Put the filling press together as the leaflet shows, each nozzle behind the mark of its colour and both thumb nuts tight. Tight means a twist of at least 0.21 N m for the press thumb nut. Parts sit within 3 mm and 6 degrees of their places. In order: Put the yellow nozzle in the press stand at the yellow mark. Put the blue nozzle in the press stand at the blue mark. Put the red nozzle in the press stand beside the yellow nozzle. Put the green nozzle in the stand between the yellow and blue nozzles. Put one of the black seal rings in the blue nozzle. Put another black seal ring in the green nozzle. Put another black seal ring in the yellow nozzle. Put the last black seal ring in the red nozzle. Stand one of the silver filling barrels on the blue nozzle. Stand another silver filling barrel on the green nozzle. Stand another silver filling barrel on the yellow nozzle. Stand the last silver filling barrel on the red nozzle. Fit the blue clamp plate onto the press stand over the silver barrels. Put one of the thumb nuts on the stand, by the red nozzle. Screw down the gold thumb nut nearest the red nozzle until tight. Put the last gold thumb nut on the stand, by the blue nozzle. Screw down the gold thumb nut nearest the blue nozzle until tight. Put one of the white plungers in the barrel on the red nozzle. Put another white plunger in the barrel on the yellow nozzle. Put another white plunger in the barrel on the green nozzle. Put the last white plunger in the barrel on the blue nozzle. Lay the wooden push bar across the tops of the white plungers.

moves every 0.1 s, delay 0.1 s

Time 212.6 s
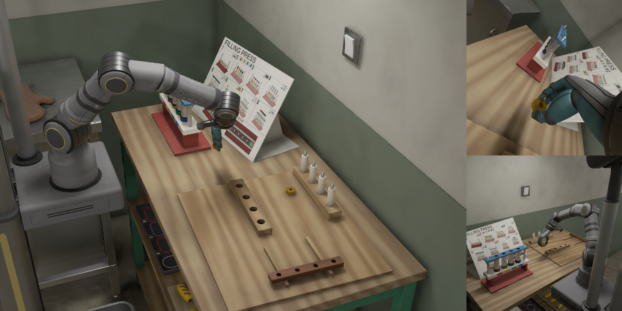C533 R488740643500600499483501599022t513522605i518557606m503556605e426663596

R486461553501505500500i500492498
R485462554501505500500
R484464554501506500500
R481467555500506500500
R479470556500506500500
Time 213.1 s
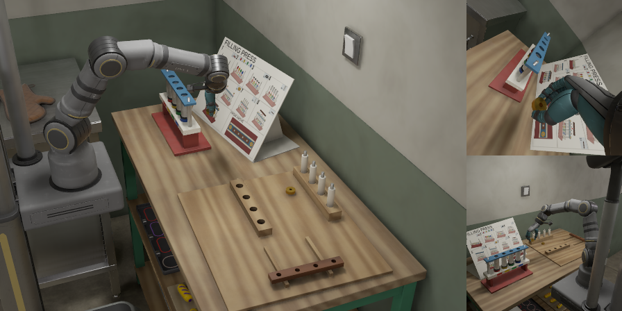C533 R482724667499600499491501600022t513522604i518557606m503555605e420658605

R477473557501505500500
R475476557501505500500
R472480557501505500500
R470484557501506500500
R468489557501506500500
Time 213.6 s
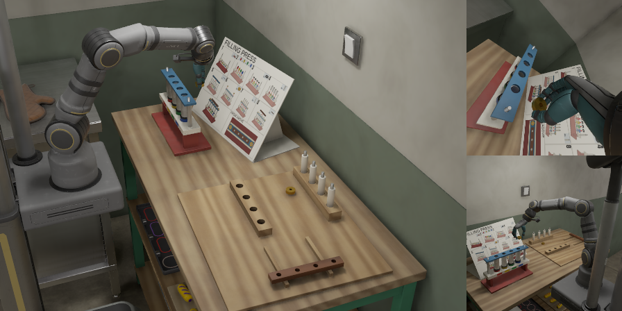C533 R471714692499600499499501600022t513522604i518557606m503555605e416656613

R466493557500506500500
R464497557500505500500
R463500556501505500500
R462502555501505500500
R462503554501506500500
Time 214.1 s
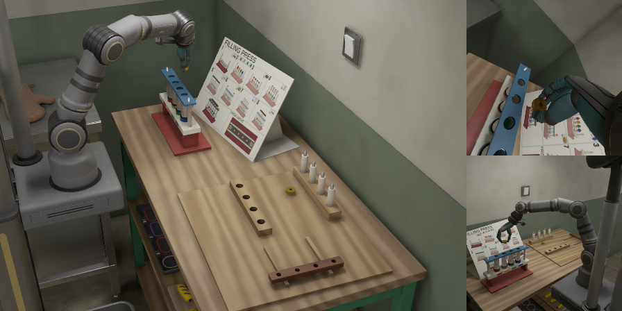C533 R456712718499600499507501600022t513522604i518557606m503555605e415657624

R463505553501506500500
R465508550501505499500
R471514539501504499500
R480520527500503499500
R489519513
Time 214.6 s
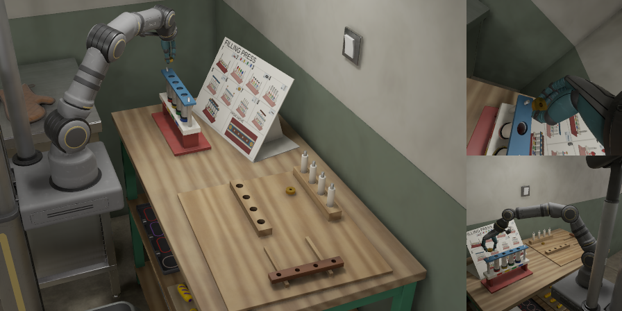C533 R443717738499600499514501599022t513522604i518557606m503555605e414662636

R495512505
hold
R499501498501500500500
hold
Rt502511498i499492498m501497499
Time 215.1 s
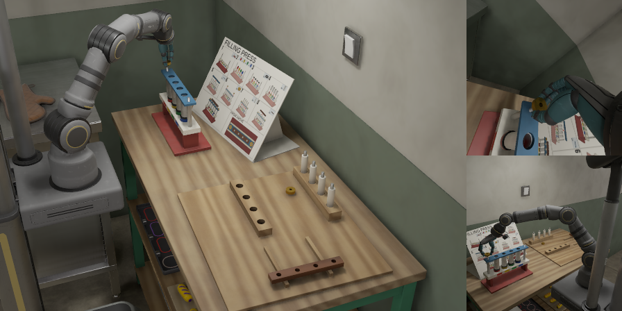C533 R442720740499600500515500599022t513522604i518557606m503555605e414663638

R499500497
R500501497502500500500
R501503497503500501500
R501503497
R500504497
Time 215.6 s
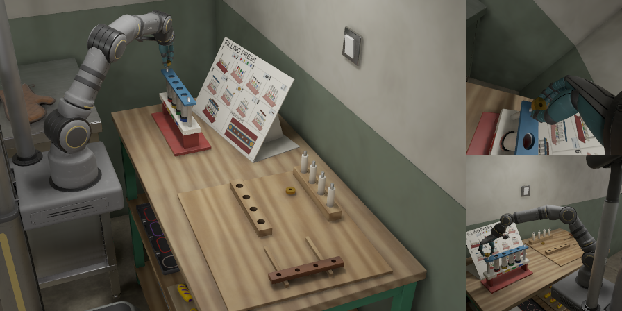C533 R442720740498600502515498599022t514522605i518557605m504555605e414662637

hold
R499503497
R499504497
R499506497
R499507498
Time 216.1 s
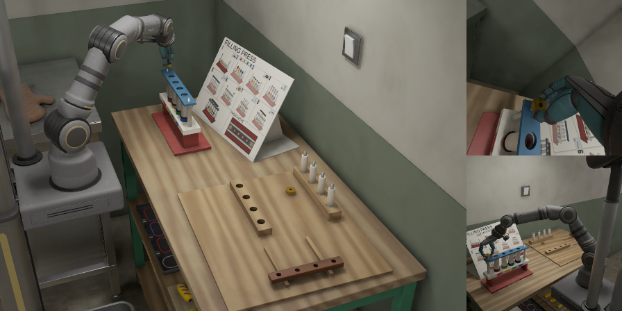C533 R442722739498600502515498599022t514522605i518557605m504555605e414662637

R499508498500507500500
R499506498499528500500
R499503498499549501500
R499501499499564501500
R499500499500570501500
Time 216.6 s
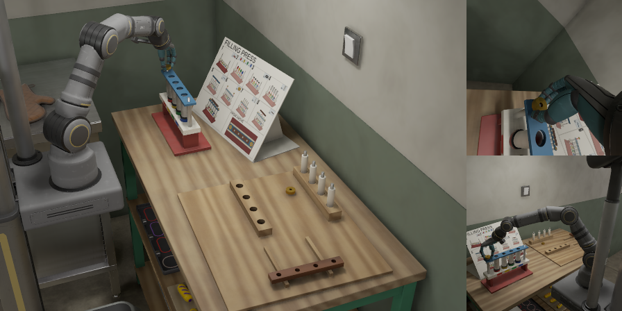C533 R442724739497600501556501583022t513522605i518557605m504555605e404660641

R500500499500572500500
R499500499500565499500
R499500499500544498500
R499500499500522498500
hold
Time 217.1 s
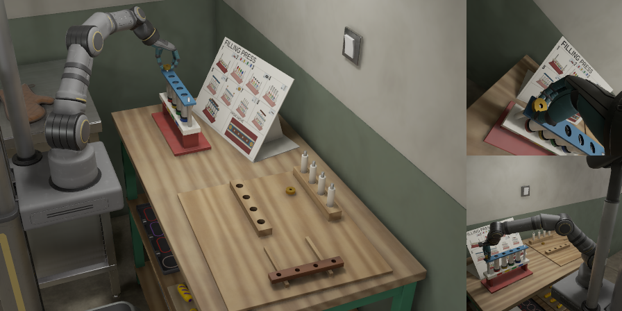C533 R442724739498600503598501518022t511521605i518556605m504555605e394668653

hold
Rt505513497i499494498
R499501498t505511497i499495498m500498499
R500501498t502505499i500498499m500499499
R501501498t499500500i501500500m500501500
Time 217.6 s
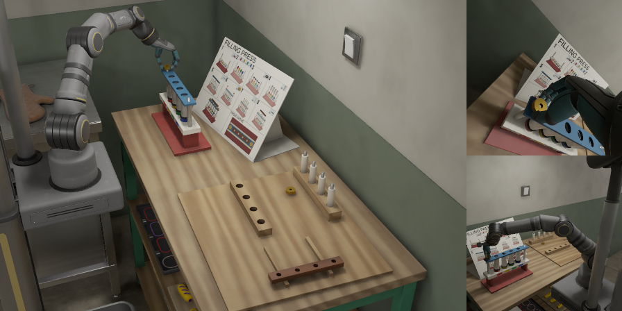C533 R442724739499600503599501517023t512520605i517556605m504555605e394668654

R502501499499500500500t499499500i501501500
R504501498t500499500i500502500m500502500
R505501498498501499500t501499500i500503500m500503500
R507501497t501498500i500504500m500504500
R506501497499500499500t502494499i500509500m500509500
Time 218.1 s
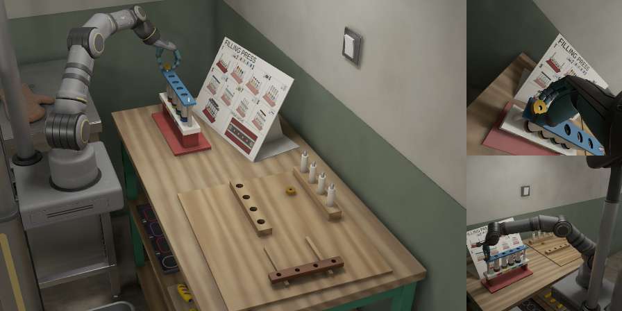C533 R444724740499600501599500516032t511514605i518559605m504558605e395669655

Rt502489499i500514501m500514501
Rt502490498i500512500m500513500
Rt502492499
Rt501498500
Rt500502501
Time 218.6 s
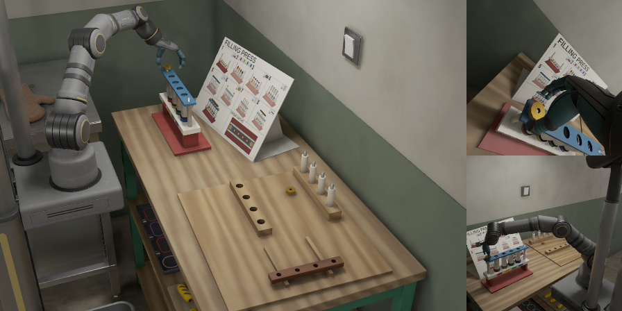C533 R445724740500600500599500517059t513501604i518573605m504573605e395669655

hold
hold
R498500497
Rt500501500
hold
R499500497
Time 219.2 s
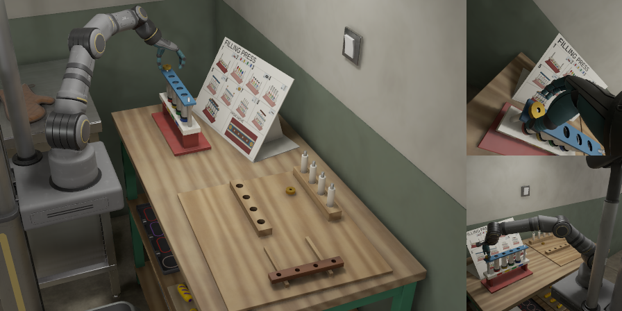C533 R445724740500600500599500517056t513505605i518573605m504573605e395669655

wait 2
R503500498
R507500499
R510500504
R510501509
R513501510
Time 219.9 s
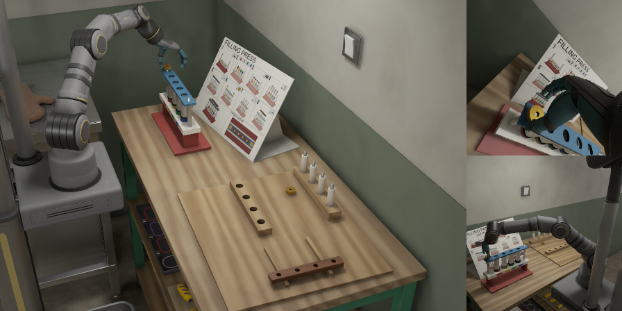C533 R447724741500600500599500517061t511499604i518573605m504573605e397672657

R516501508t502507500
R519501502t501509500
R520501496t498511500
R518500490t495509500
R513500485t494507500
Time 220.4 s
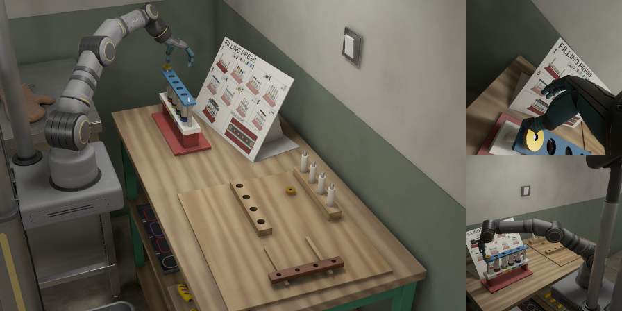C533 R455724744500600500599500516054t515507604i518573605m504573605e401678660

R506500482t496502500
R499500481t500497500
R491500483
R485500486t501496500
R481501491
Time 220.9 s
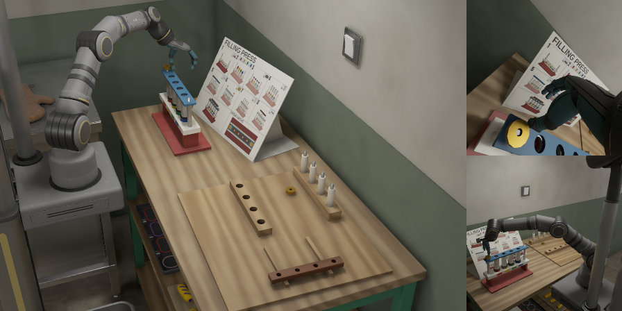C533 R454724738500600501599500517052t513508604i518573605m504573605e399670655

R480501497
R481501504t501495500
R484501509t503494500
R491501513t506493500
R497500516t509495501
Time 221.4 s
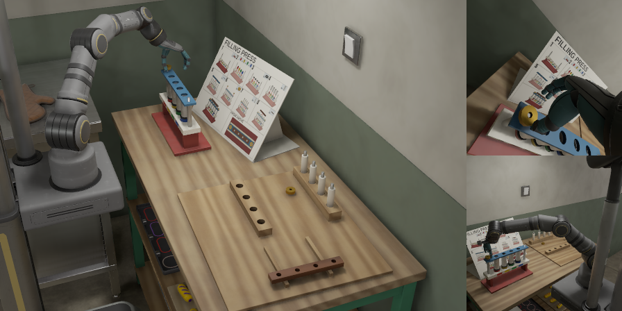C533 R448724739500600500599500517058t505503603i518573605m504573605e397670656

R506501514t512499501
R514501510t513504501
R519501503t509508501
R520501497t503509501
R517500491t499508501
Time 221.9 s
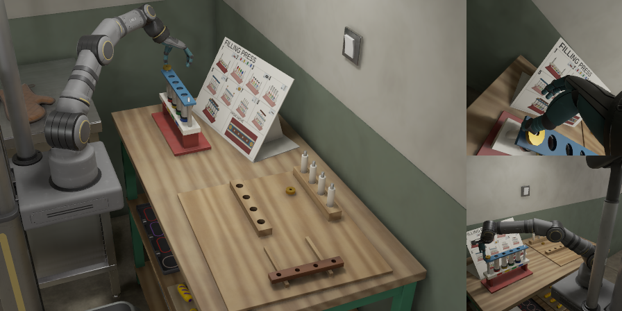C533 R453724744500600500599500517058t520502605i518573605m504573605e401677660

R512500486t496505500
R505500483t494501499
R499500481
R491500483t496498500
R485500486
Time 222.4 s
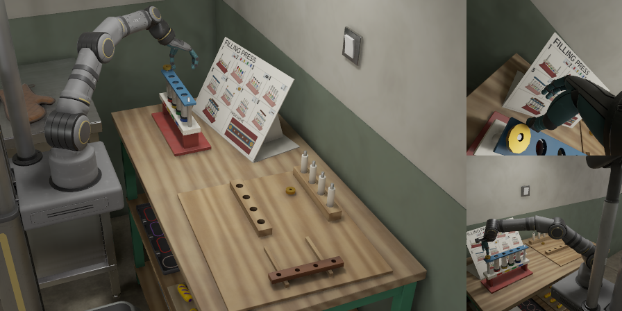C533 R456724739500600501599500517055t514506604i518573605m504573605e400672656

R481501491
R480501497
R481501503t501494500
R484501509t503493500
R491501513t505493500
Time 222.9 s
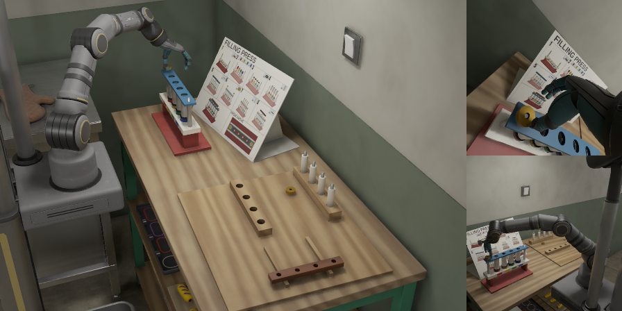C533 R449724738500600500599500517055t507506604i518573605m504573605e397669655

R497501516t508495500
R506501514t510500500
R514501510t510505501
R519501503t507507500
R520501496t502508500
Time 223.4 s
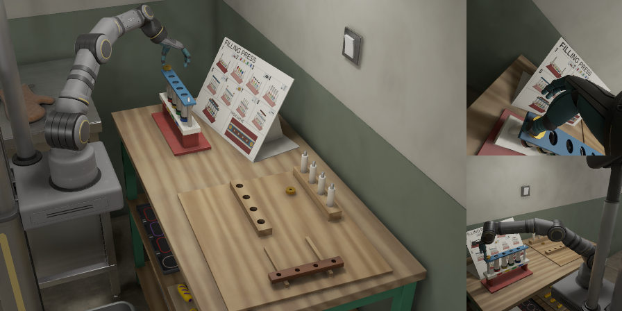C533 R451724744500600500599500517062t518499604i518573605m504573605e400677660

R517500490t498508500
R512500486t496506500
R505500483t495503500
R499500482t496500500
R492500483t497498500
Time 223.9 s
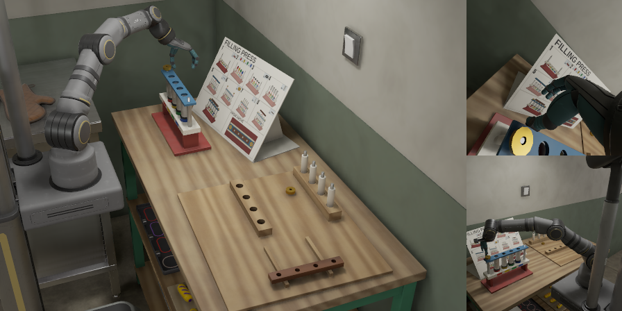C533 R456724740500600500599500517053t514507604i518573605m504573605e401673657

R486500486
R481501491
R479501496
R480501503t501494500
R484501509
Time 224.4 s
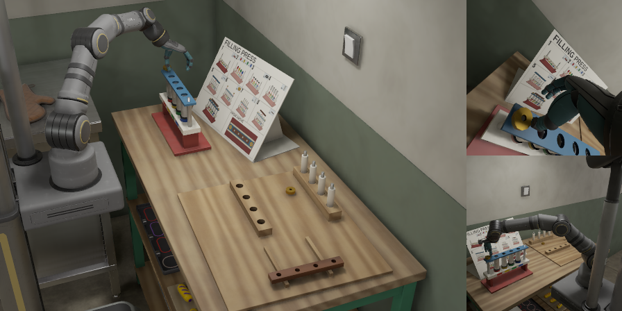C533 R450724737500600500599500517051t509509604i518573605m504573605e397669654

R491501514t505493501
R497501516t509495501
R506501514t511499501
R514501510t512504501
R519501503t508508501
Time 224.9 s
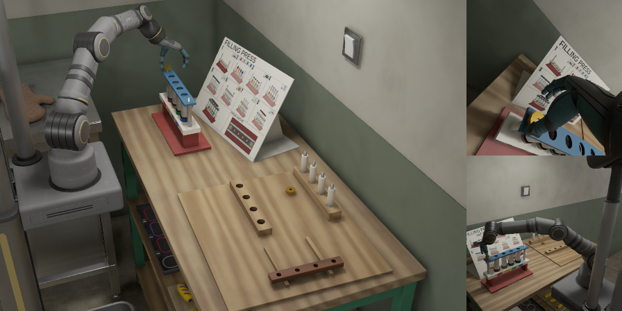C533 R449724744500600500599500517064t516497604i518573605m504573605e399675659

R520501497t503509501
R517500490t499509501
R512500486t497506500
R505500483t495503500
R499500482t495500499
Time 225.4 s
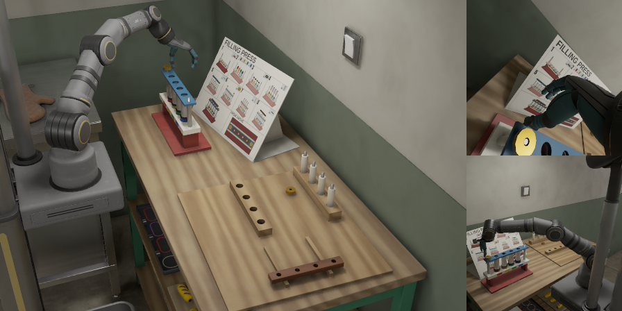C533 R456724741500600500599500517054t517507605i518573605m504573605e401675658

R491500483t496498499
R485500486t498498500
R481501491
R480501497t499496500
R481501504t500493500
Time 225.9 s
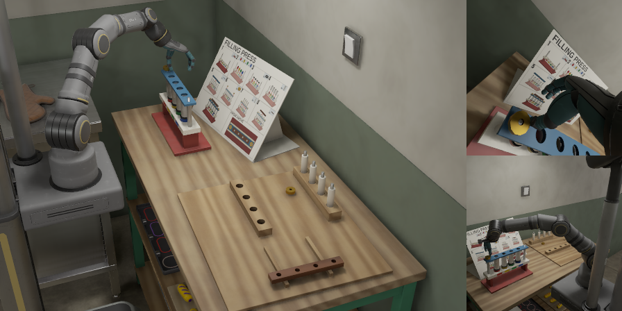C533 R452724737500600501599500517050t511510604i518573605m504573605e398669654

R484501508t502492500
R488501508t505492500
Rt509494500
Rt511498500
Rt509501500
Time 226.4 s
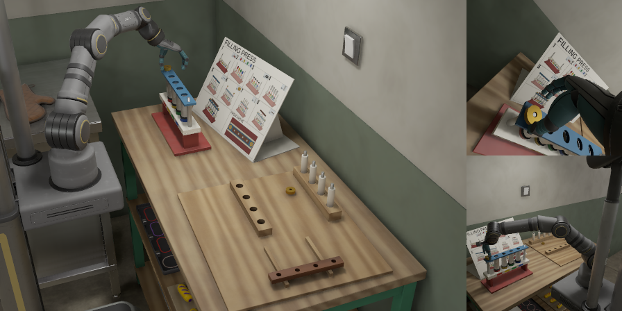C533 R447725740500600500599500517061t510500604i518573605m504573605e397670656

Rt508503500
Rt506504501
Rt504505501
Rt502506501
R501500500t501507501
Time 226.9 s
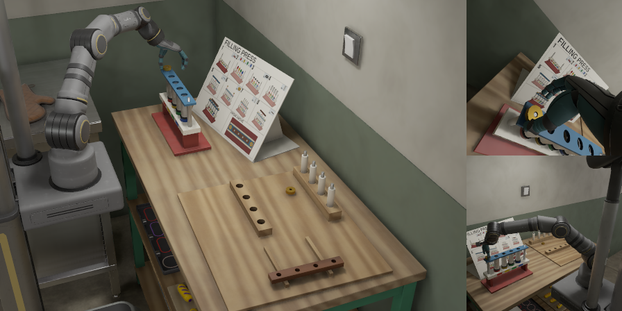C533 R447725740500600500599500517061t516500604i518573605m504573605e396670656

R503500505t501508500
R506501509
R511501510t500510500
R515501507
R519501501t498511500
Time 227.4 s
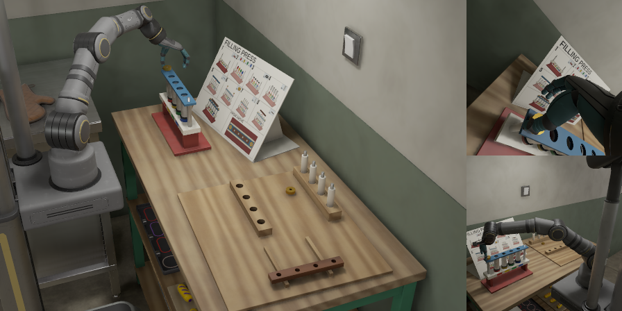C533 R450725744500600500599500517058t517502604i518573605m504573605e399676660

R519501495t496510500
R516500489t495507500
R511500485t496500500
R504500483t498495500
R498500482t500494500
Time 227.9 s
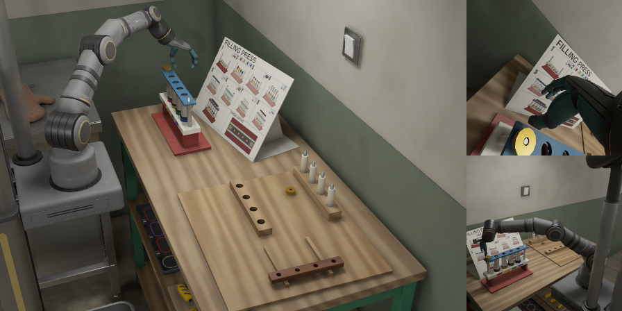C533 R456725741500600500599500517051t513510604i518573605m504573605e401675658

R490500483t500495500
R485500486
R481500492
R480501499
R481501505t502495500
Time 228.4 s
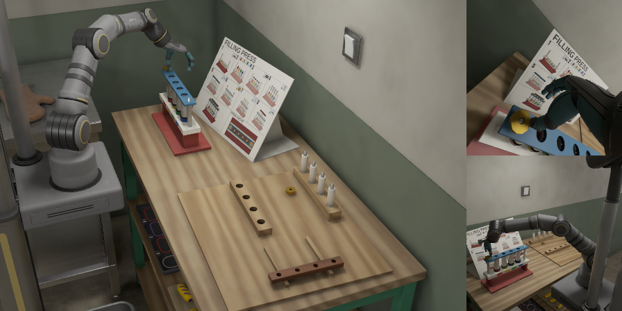C533 R451725737500600501599500517052t510509604i518573605m504573605e398669654

R486501510
R492501514t506494500
R499501516t510497500
R508501513t512501501
R515501509t512505501
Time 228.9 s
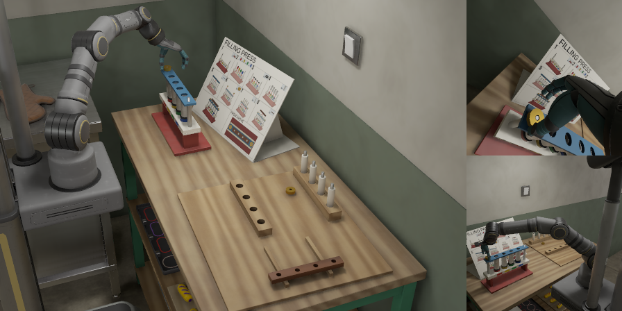C533 R448725743500600500599500517063t513498604i518573605m504573605e398674659

R520501502t506507501
R519500495t501508500
R516500489t498507500
R511500485t497505500
R504500483t495501500
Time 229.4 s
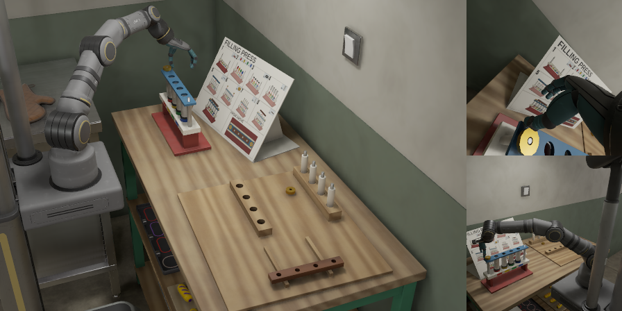C533 R456725742500600500599500517054t518507604i518573605m504573605e402676659

R497500482t495499500
R490500483t496498500
R487500486t498498500
R489501491
Rt500497500
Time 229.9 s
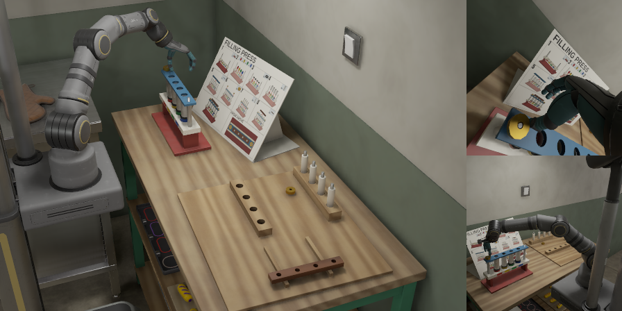C533 R453725737500600501599500517053t512507604i518573605m504573605e399669654

Rt501496500
hold
Rt502496500
Rt502495500
R493500499
R487500500t502495500
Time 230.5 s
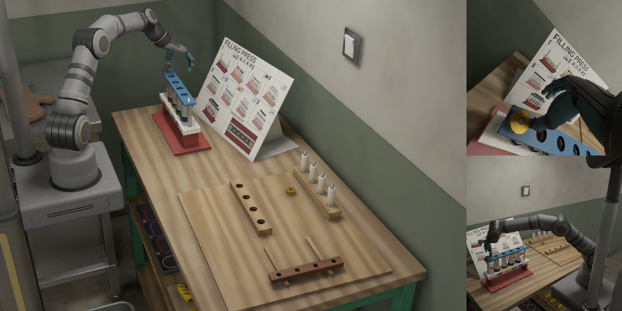C533 R453725737500600500599500517054t511506604i518573605m504573605e398669654

R483500504t503495500
R483500508
R489500512t505495500
R496500515t507498500
R505501513t508502500
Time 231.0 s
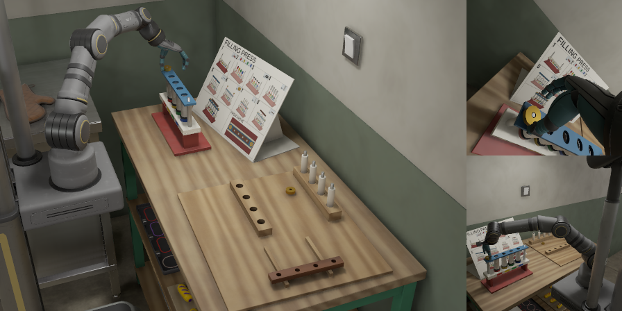C533 R448725741500600500599500517063t510498604i518573605m504573605e397672657

R512501510t507505500
R513501505t505507500
Rt501508500
Rt498506500
Rt497505500
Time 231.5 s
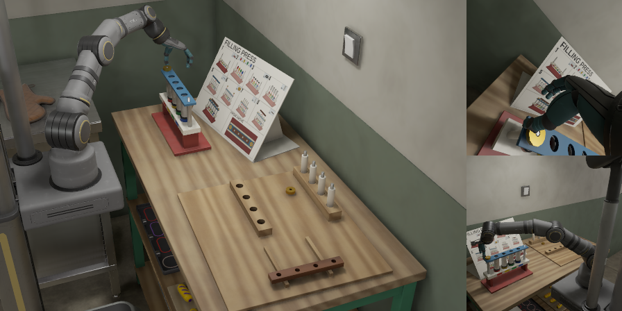C533 R451725745500600500599500516057t518504604i518573605m504573605e400677660

Rt496504501
Rt495503501
R498501498t494506500i500495500m500496500
R496501503t495505500i500494500m500495500
R492501507500495500500i500494500m500495500
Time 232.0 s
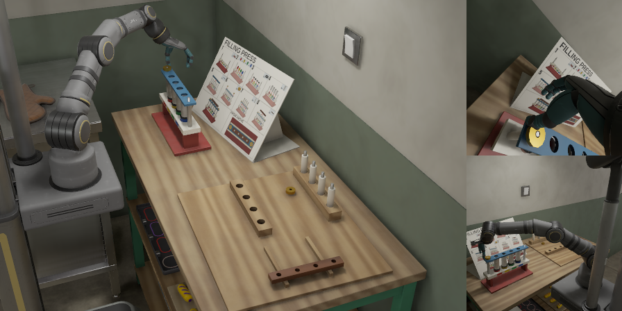C533 R451725745500600500599500516047t514511604i518570605m504571605e400678661

R484501509500481500500t498502500i500496500m500495500
R477500507500466500500t500503500i500498500m500499500
R471499500500453500500t500501500m500498500
R470499492501445500500t500502500i500498500
R474500483501440500500t500506499i500495500m500497500
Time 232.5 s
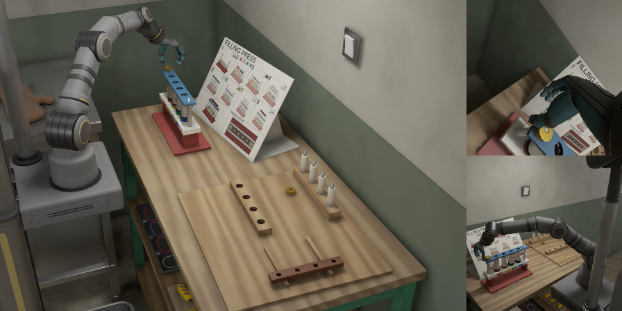C533 R442725748500600499580501561040t513513605i518566605m504567605e400669653

R481500477501437501500t499500500i500500501m500499500
R490499475500437500500t500498500i500501500
R500498477501437500500
R508497483501436501500
R513497489501436502500
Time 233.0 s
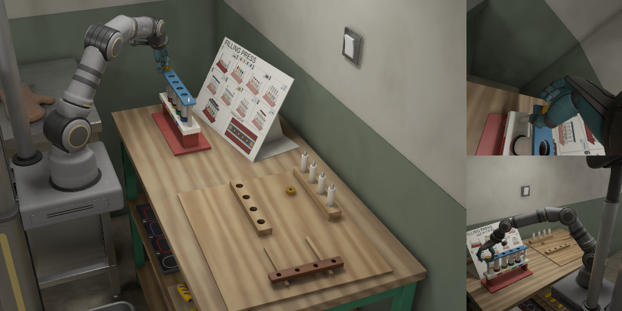C533 R438725740501600498500502600040t513513604i518565605m504565605e416664639

R513498494502449502500
R509499495502470502500
hold
R500500496500497501500
hold
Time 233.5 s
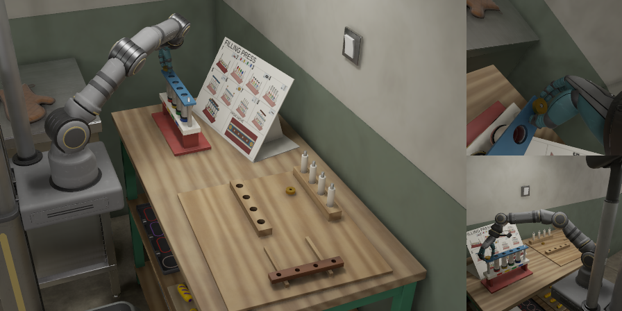C533 R442725739500600500456500590040t513513604i518565605m504565605e426674642

hold
R499501498t500504500i500497500m500497500
R500500498t500505500i500495500m500495500
Rt500505500
R500500498t500504500i500496500m500496500
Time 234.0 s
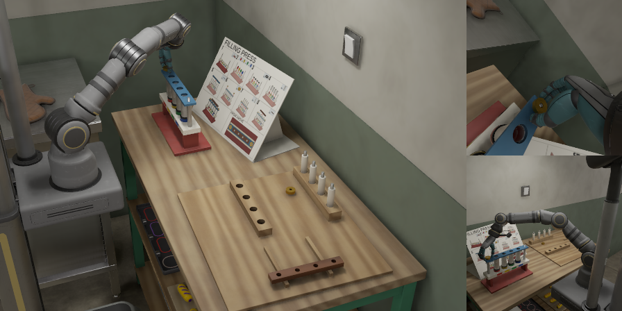C533 R442725739500600500456500590032t513517604i518561605m504561605e426675642

Rt500504500i500496500m500496500
R499500498500502500500t500504500i500496500m500496500
R499500498500516500500t500504500i500501500m500496500
R498500497500533500500t500501500i500501500m500496500
R498500497500545500500t500499500m500495500
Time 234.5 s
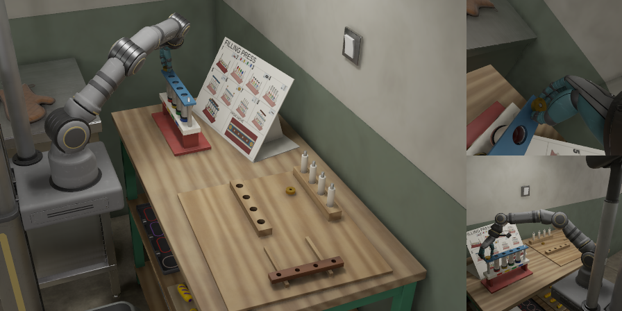C533 R442725739500600499470501595025t513520605i518560605m504556605e424671640

R498500497500550500500t501506499i500496500m500499500
R499500497501551499500t502518495i499489497m500496498
R499499497501549499500t503528490i499483495m500493496
R499498498501535499500t504528489i499483494m500491496
Rt504524491i499485495m500490496
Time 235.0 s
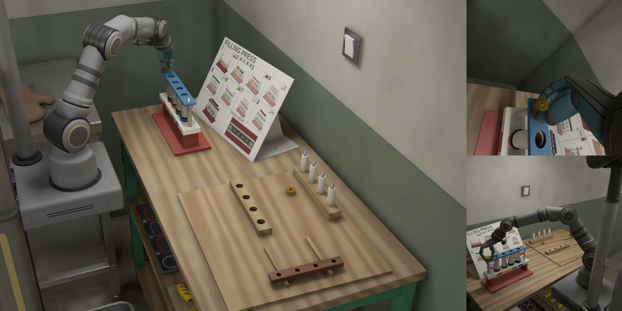C533 R441725739499600499538501593021t511523604i518556605m503557605e408661640

R501498498t505524491i499484495m500488496
Rt506526490
hold
hold
R500499497500522500500
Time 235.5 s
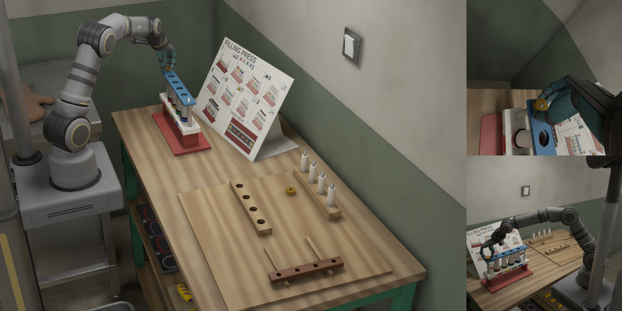C533 R441725739500600500543501590021t512523604i518556605m503556605e406660640

R500499497500543500500
R500499498500559499500
R501499497501561499500e475522537
R501498496501545498500
Rt509526490m501487495
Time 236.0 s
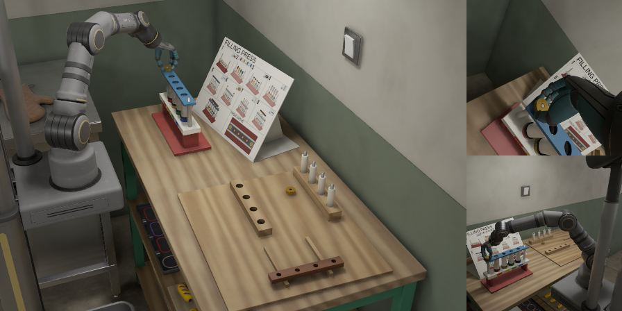C533 R441725740499600501591501542020t508524604i519555605m502558606e396664649

hold
hold
Rt512526490
hold
Rt507514497i498492498m501493498
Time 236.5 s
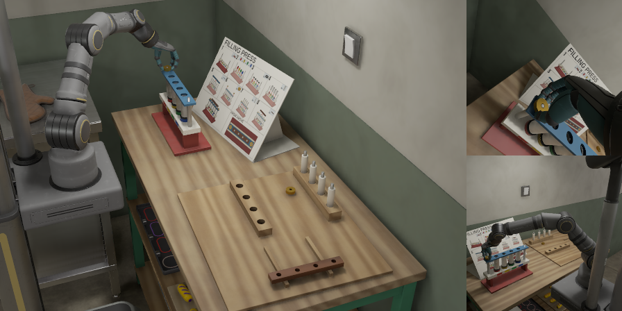C533 R441725740500600501593500536020t508524604i520555605m503558606e395665650

Rt499500500i500499500m500499500
R501499495t499499500i500501500m500501500
Rt500499500i500502500m500502500
Rt500499500i500501500m500503500
Rt500498500i500502500m500504500
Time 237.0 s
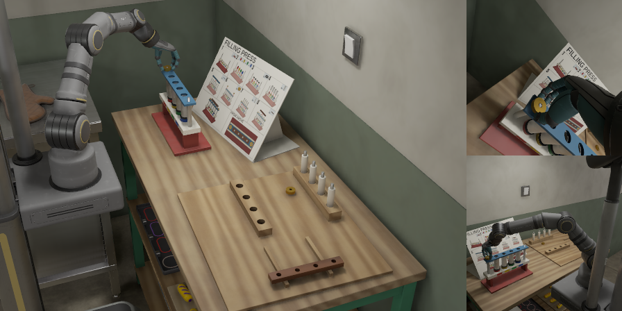C533 R442724739500600501594500535025t508521604i520558605m503560606e395665650

Rt502491500i499508500m500508500
Rt504490500i498511500
Rt504492500i498507500m500505499
hold
Rt502499500m501501499
